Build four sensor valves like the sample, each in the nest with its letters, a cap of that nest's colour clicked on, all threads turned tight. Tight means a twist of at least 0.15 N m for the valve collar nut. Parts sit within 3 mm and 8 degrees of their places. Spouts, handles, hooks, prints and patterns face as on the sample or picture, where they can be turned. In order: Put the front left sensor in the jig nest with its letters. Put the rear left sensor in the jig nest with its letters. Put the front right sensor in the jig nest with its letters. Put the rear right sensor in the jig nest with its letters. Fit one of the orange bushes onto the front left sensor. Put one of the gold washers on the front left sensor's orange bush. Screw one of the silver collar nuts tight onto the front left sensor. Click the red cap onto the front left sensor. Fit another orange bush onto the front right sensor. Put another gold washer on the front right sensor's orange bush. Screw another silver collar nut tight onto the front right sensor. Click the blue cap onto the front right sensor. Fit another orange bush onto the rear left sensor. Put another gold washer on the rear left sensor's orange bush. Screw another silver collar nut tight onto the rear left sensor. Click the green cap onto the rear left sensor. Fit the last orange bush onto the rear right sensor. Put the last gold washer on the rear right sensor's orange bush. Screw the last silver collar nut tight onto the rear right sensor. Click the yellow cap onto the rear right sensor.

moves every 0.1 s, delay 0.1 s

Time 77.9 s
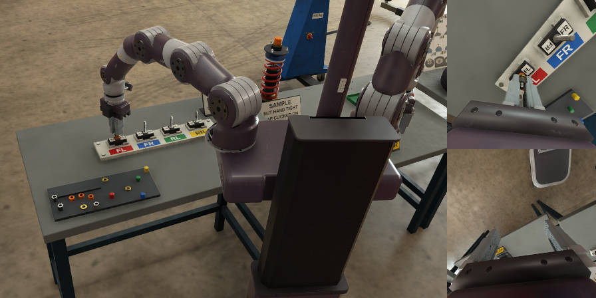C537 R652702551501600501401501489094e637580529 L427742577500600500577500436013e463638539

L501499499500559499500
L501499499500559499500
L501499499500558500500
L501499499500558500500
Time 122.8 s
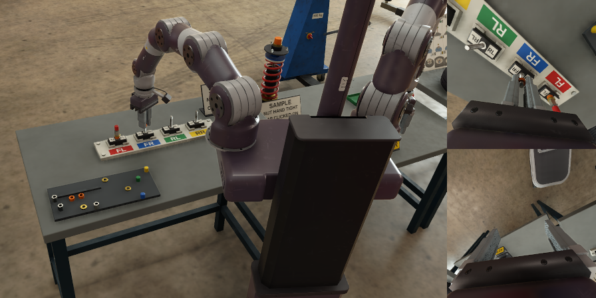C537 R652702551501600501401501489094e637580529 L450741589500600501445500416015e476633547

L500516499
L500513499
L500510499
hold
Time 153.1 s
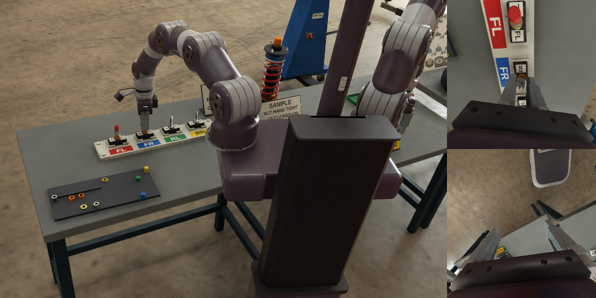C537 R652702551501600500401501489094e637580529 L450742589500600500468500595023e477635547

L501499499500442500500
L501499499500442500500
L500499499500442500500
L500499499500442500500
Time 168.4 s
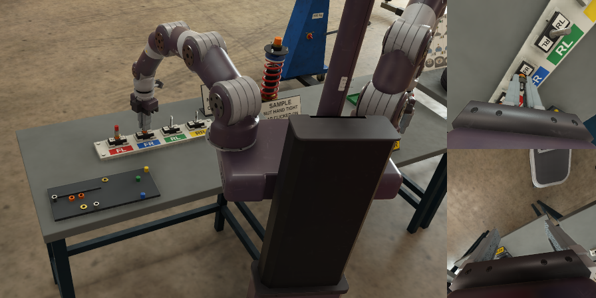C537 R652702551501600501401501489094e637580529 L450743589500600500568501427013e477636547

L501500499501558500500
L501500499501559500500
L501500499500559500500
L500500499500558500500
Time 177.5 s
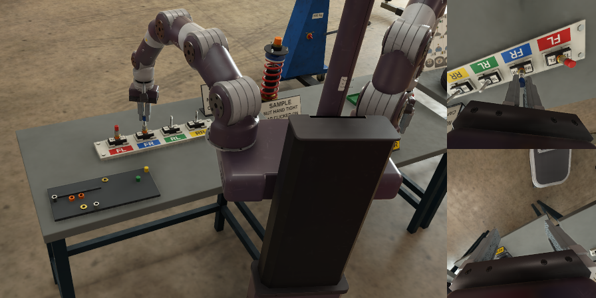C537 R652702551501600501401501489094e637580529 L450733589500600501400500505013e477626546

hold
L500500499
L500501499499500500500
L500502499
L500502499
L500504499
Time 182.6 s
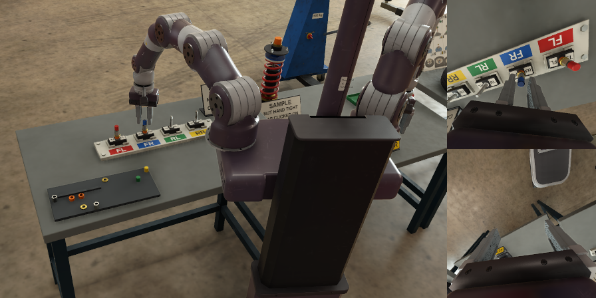C537 R652702551501600500401501489094e637580529 L450735588500600500400500506027e477629547

L487488471
L482497460
L479506453
L477509450
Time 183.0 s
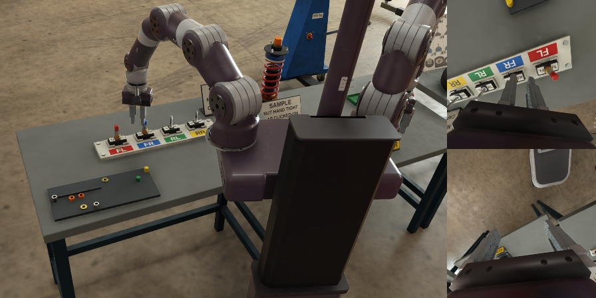C537 R652702551501600500401501489094e637580529 L445731577500600500400500506023e473621541

L477509450
L477509450500500501500
L477508451
L477509450
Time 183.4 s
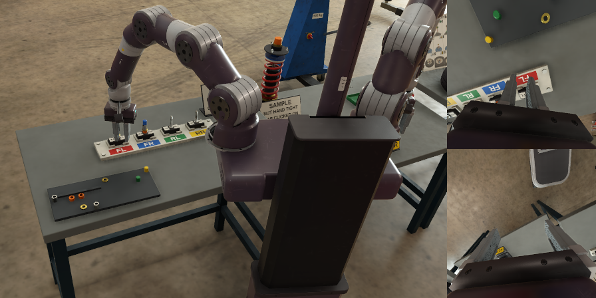C537 R652702551501600501401501489094e637580529 L435735559500600500400500506023e463620530

L478509450
L478509450
L477509450
L477509450
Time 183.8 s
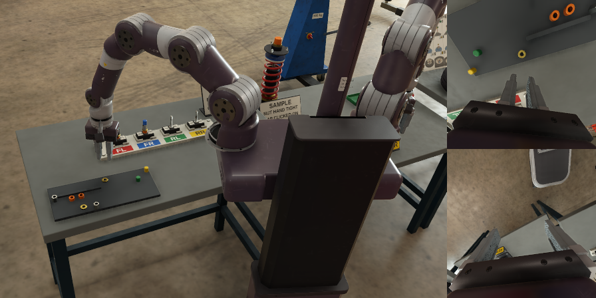C537 R652702551501600501401501489094e637580529 L423740536500600500400500506023e455622518

L477509450
L477509451
L479509453500501500500
L482507460
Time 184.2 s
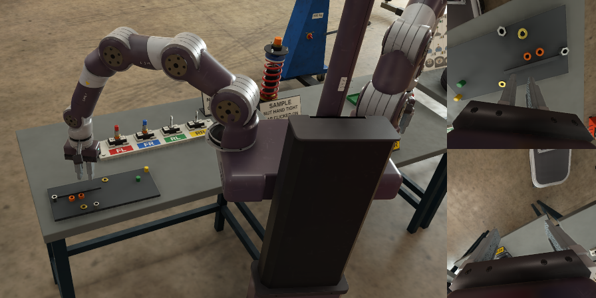C537 R652702551501600501401501489094e637580529 L412744515500600500400500506023e448627504

L485505469
L492505481
L497506491
hold
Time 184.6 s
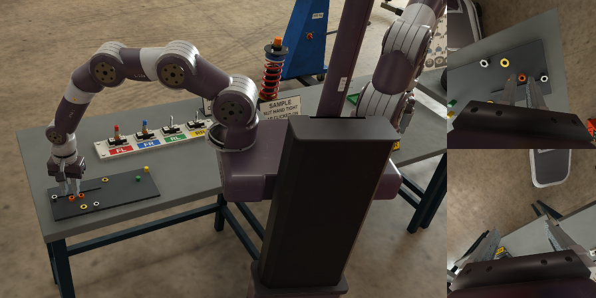C537 R651702551501600501401501489094e637580529 L405747502500600501400500507023e444632495

hold
L500499500
hold
hold
hold
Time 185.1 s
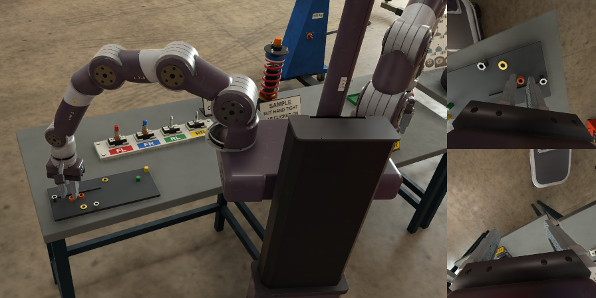C537 R651702551501600501401501489094e637580529 L405748501500600500400500507023e444633494

hold
L501499500
L501499501
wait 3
L501502499
L502506499
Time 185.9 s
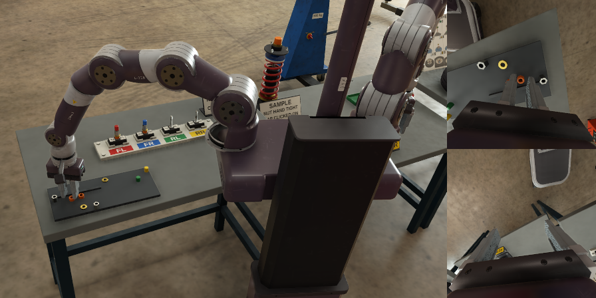C537 R651702551501600501401501489094e637580529 L405748502500600500400500507023e444633495

L502508499
L501509500
L501508500
L501505500
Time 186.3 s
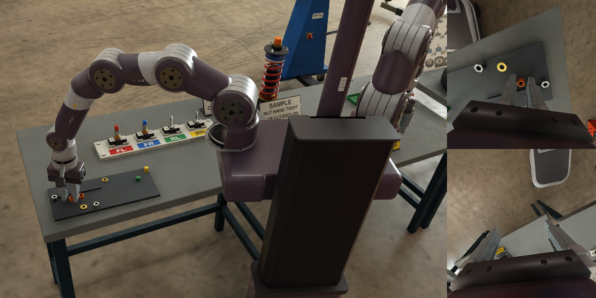C537 R651702551501600501401501489094e637580529 L405751501500600500400500507023e443636495

L501502499
hold
hold
L501499500500499500477
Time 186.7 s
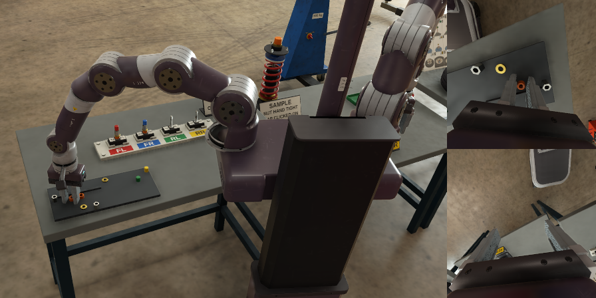C537 R651702551501600501401501489094e637580529 L405754501500600500400500507023e443638495

hold
hold
hold
L501498500
L502491502
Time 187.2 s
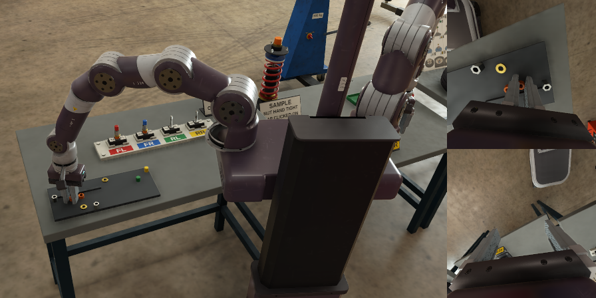C537 R651702551501600501401501489094e637580529 L405754502500600500400500506015e443638495

L505484506
L514482519
L523485533
L529488542
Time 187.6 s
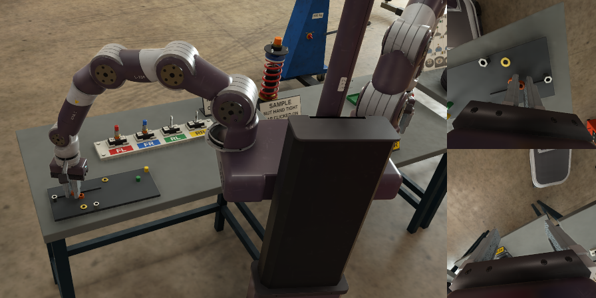C537 R651702551501600501401501489094e637580529 L407749504499600500400499506015e445632497

L531490546
L532491547
L532492547
L532492548
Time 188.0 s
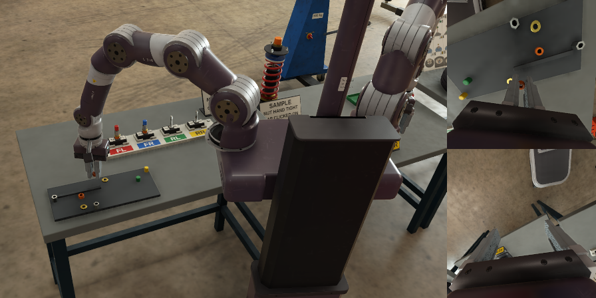C537 R652702551501600501401501489094e637580529 L419745521499600500400499506015e451625511

L532492548
L532491547
L532491547
L532492547
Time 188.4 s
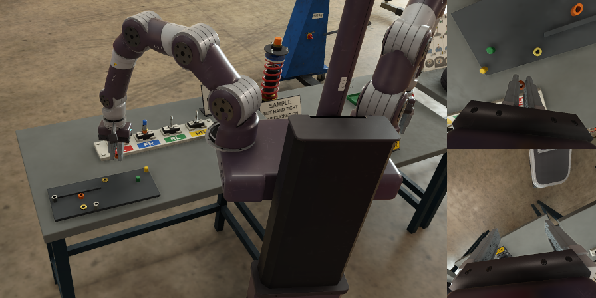C537 R652702551501600501401501489094e637580529 L433741542499600500400499506015e461621525

L531492548
L531491548
L532491547
L531491548
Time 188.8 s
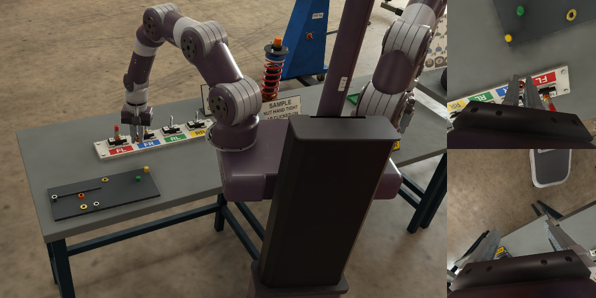C537 R652702551501600501401501489094e637580529 L449738564499600500400499506015e472620537

L531492548
L531492548
L530492545
L526492539
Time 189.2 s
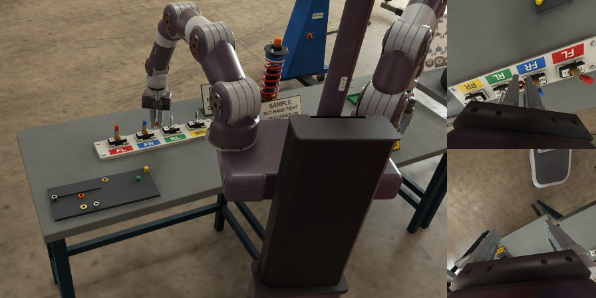C537 R652702551501600501401501489094e637580529 L463734584500600500400500506015e483621547

L520495530
L513499519
L506503509
hold
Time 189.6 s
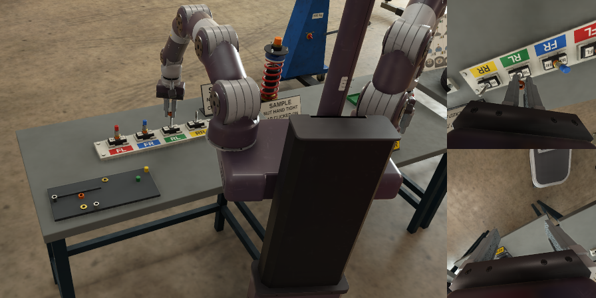C537 R652702551501600500401501489094e637580529 L472732597500600500400500506015e490624552

hold
L500499499
hold
hold
hold
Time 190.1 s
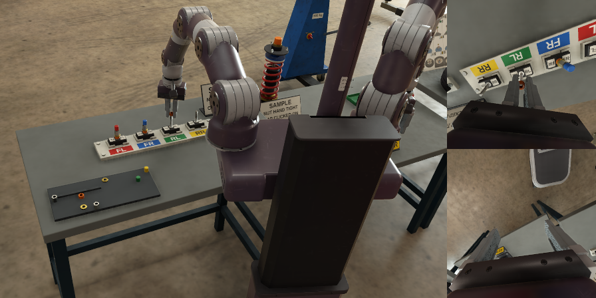C537 R652702551501600501401501489094e637580529 L474733598500600501400500506015e491625553

hold
hold
L499499498
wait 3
L500501499
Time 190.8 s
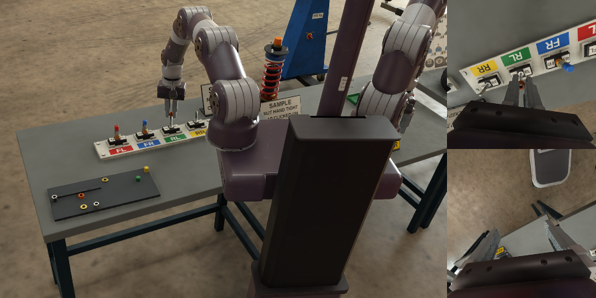C537 R652702551501600501401501489094e637580529 L473733598500600501400500506015e490625553

L499502499499500500500
L499502499
L500503499
L500504499
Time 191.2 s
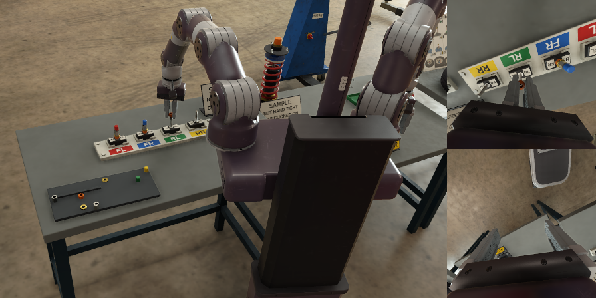C537 R652702551501600501401501489094e637580529 L473735598500600500400500506015e490627553

L500505499
L500505498
hold
hold
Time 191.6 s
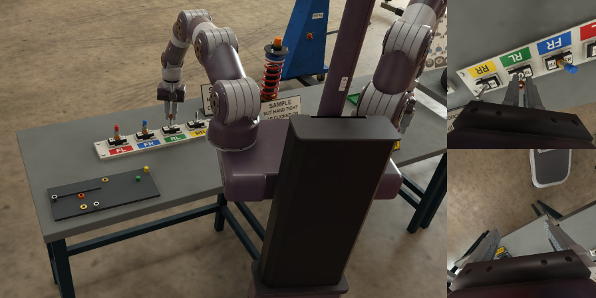C537 R652702551501600501401501489094e637580529 L473736598500600500400500506015e490628553

hold
L500506498
L500512498
L500516498
L499517498
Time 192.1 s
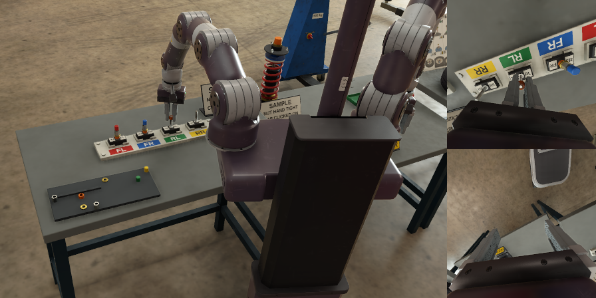C537 R652702551501600501401501489094e637580529 L473738598500600500400500506015e490630554

L499517498
L500517498
L500514498
L499510498
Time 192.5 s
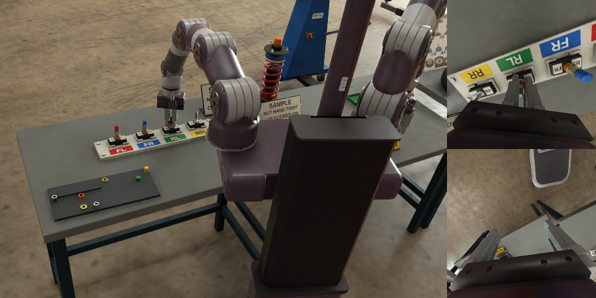C537 R652702551501600501401501489094e637580529 L473745598500600500400500506015e490636555

L499506498
hold
L500504498
hold
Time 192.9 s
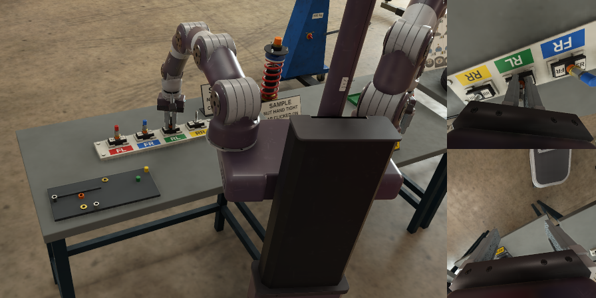C537 R652702551500600501401501489094e637580529 L473747598500600500400500506015e490637555

hold
L500502498
L500501498
L500501498500500500500
L500500498500500500512
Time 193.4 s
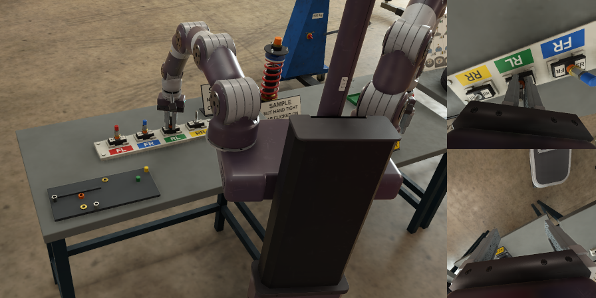C537 R652702551501600500401501489094e637580529 L473747598500600500400500506015e490637555

hold
hold
hold
L500498499
L500492499
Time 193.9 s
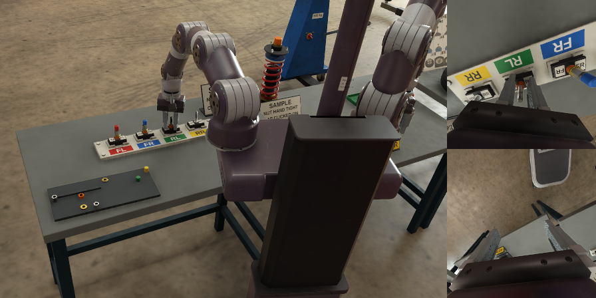C537 R652702551501600500401501489094e637580529 L473747598500600500400500506027e490637555

L500483498
L498471496
L495465491
L489473481
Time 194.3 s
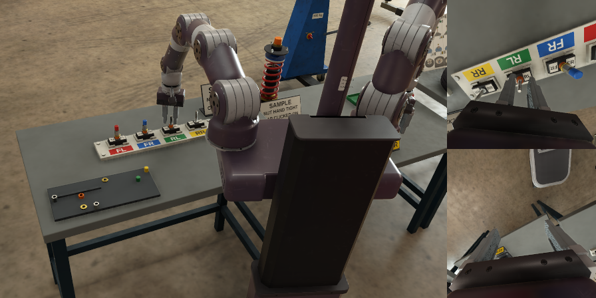C537 R652702551501600500401501489094e637580529 L472738597500600500400500506027e490631554

L482487469
L476499461
L473506456
L472509454
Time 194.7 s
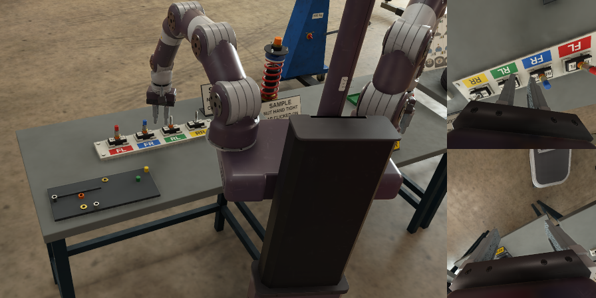C537 R652702551500600500401501489094e637580529 L465733586500600500400500506027e485621548

L472510455
L473510455
L473509454
L472509454
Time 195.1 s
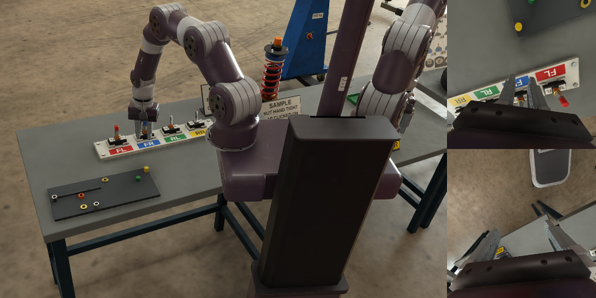C537 R652702551501600501401501489094e637580529 L451738565500600500400500506027e474620539

L472510454
L473510455500500501500
L473509455
L473509456
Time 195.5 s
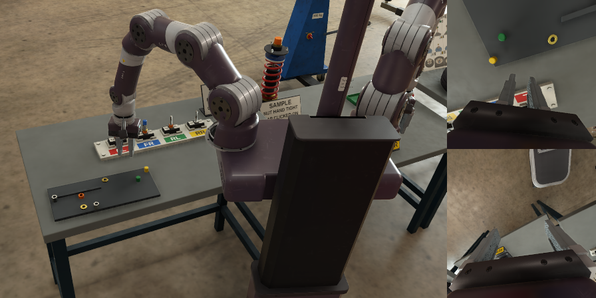C537 R652702551501600501401501489094e637580529 L438742546500600501400500506027e463622528

L474509458
L478507464
L483506472
L490506483
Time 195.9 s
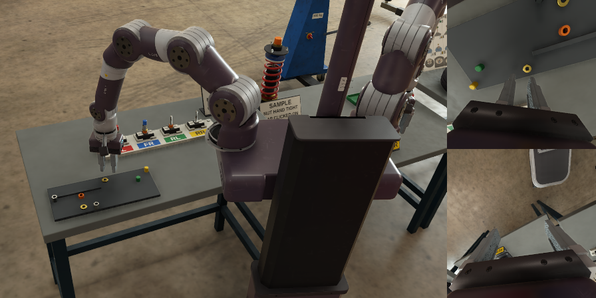C537 R651702551501600501401501489094e637580529 L427746530500600501400500506027e455625517

L496506493
hold
hold
hold
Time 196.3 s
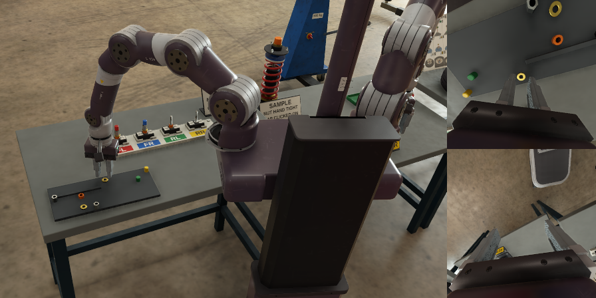C537 R652702551501600501401501489094e637580529 L425748528500600500400499506027e453628514

L501499499
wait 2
L501502499
L501505499
L501508499
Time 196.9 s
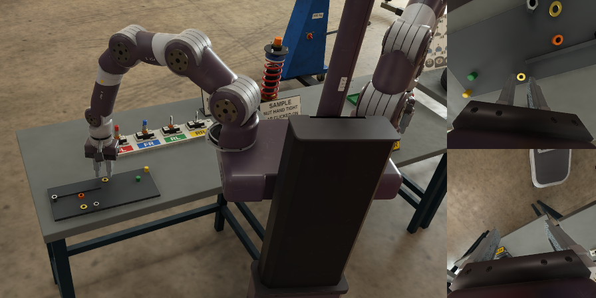C537 R652702551501600501401501489094e637580529 L425749528499600500400499506027e453628514

L501509499
L500508499
L500505499
L501502499
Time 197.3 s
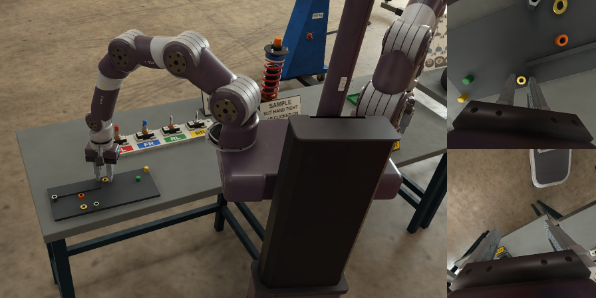C537 R652702551501600501401501489094e637580529 L425752527499600500400499506027e452632514

hold
hold
L500499500500500500488
hold
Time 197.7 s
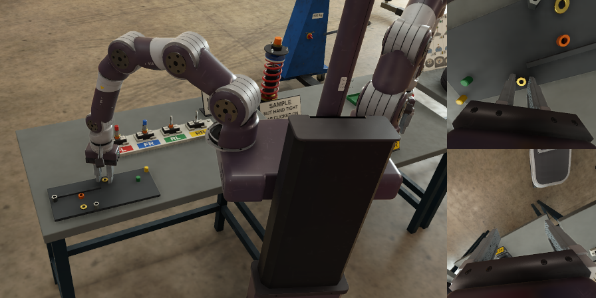C537 R652702551501600501401501489094e637580529 L426754527499600500400499506027e452632514

hold
L501499499
L501498499
L503493502
L506487507
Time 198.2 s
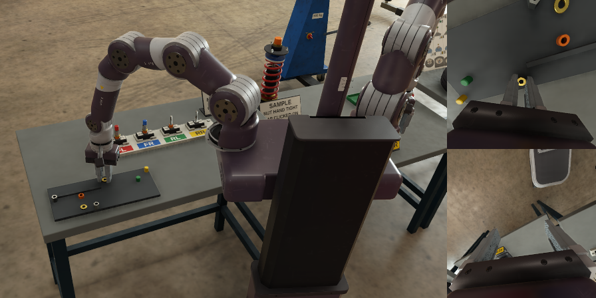C537 R652702551501600501401501489094e637580529 L426753528499600500400499506018e452632515

L513486520
L521487533
L527487541
L528487544
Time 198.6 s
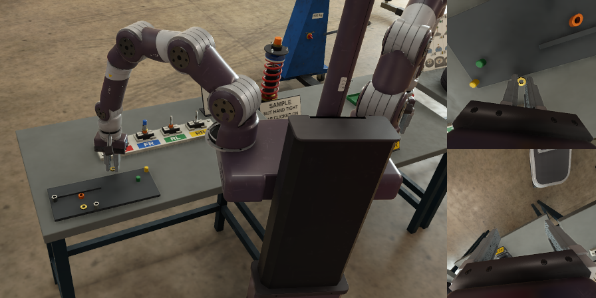C537 R652702551501600501401501489094e637580529 L432748538499600500400499506018e456627520

L528487545
L528487545
L529487545
L528487545
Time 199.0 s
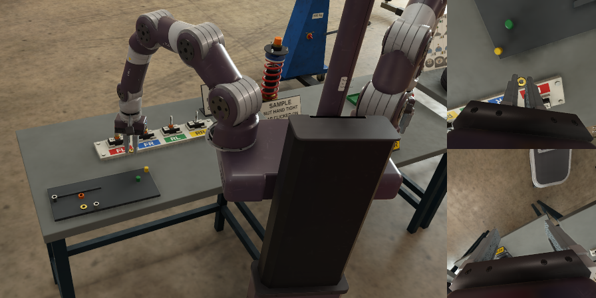C537 R652702551501600500401501489094e637580529 L445742557499600499400499506018e467623533

L528486545
L528486546
L528487546
L528487545
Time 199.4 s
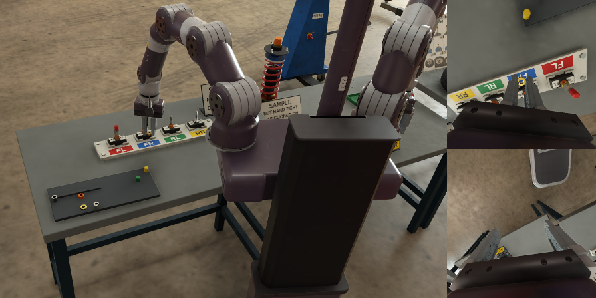C537 R652702551501600501401501489094e637580529 L456738574499600500400499506018e478621543

L527487544
L526488542
L522492534
L516496526
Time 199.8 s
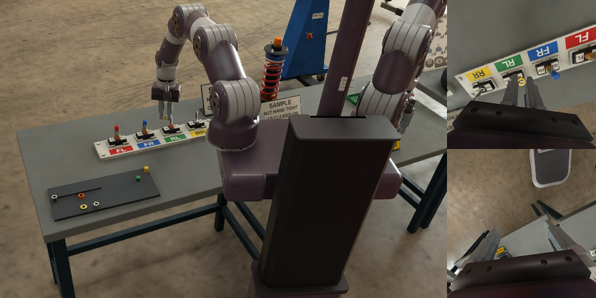C537 R652702551501600501401501489094e637580529 L470732595499600500400499506018e488623550

L508502515
L503505505
L500504500
hold
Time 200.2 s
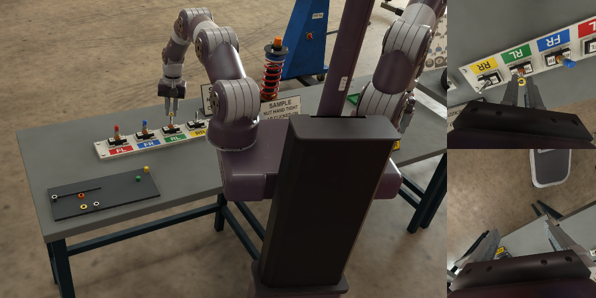C537 R652702551501600500401501489094e637580529 L473733600499600500400499506018e491627553

L500500499501500500500
hold
hold
hold
hold
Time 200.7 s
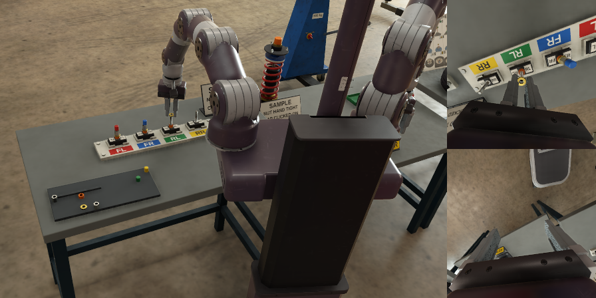C537 R652702551501600500401501489094e637580529 L473734600500600501400500506018e491627553

L499500499
L499502499
L500503499
L500506498
L500509498
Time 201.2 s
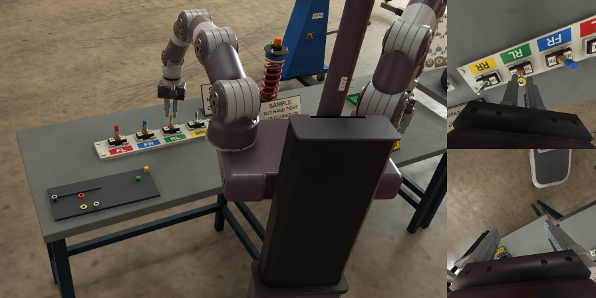C537 R652702551501600501401501489094e637580529 L473735600500600501400500506018e491628554

L500513499
L500515500
L500514499
L500510499500500500500
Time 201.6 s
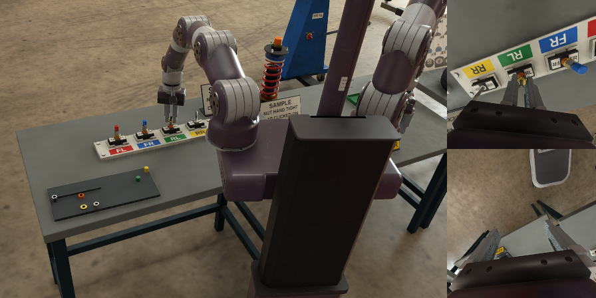C537 R652702551501600501401501489094e637580529 L473741600500600500400500506018e490633554

L500506499
L501503499
L500500499500500500500
hold
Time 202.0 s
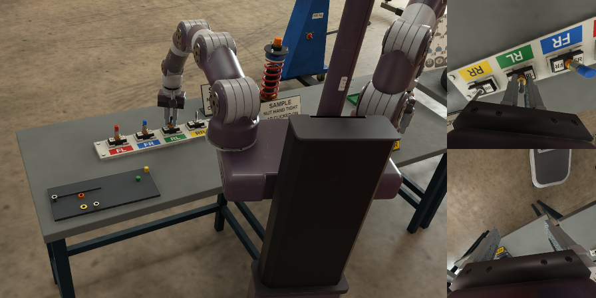C537 R652702551501600501401501489094e637580529 L473744600500600500400500506018e490636555

L500499499
hold
L500499499500500500509
hold
L500498499
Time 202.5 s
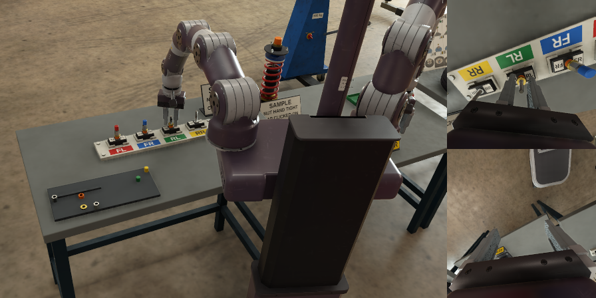C537 R652702551501600501401501489094e637580529 L473744600500600500400500506027e490636555

L500491499
L500483498
L498474492
L495470484500499500500
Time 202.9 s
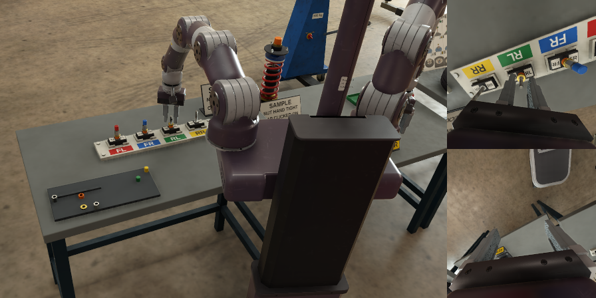C537 R652702551501600500401501489094e637580529 L473740600500600500400500506027e490633554

L488479471500495500500
L483493458500491500500
L480502452500486500500
L479506450499482499500
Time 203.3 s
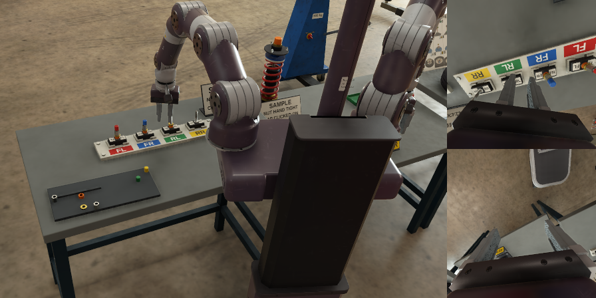C537 R652702551501600500401501489094e637580529 L467733586499600501400499496027e487621549

L479507449499479500500
L480507449500477500500
L480507449500475500500
L480507450499475500500
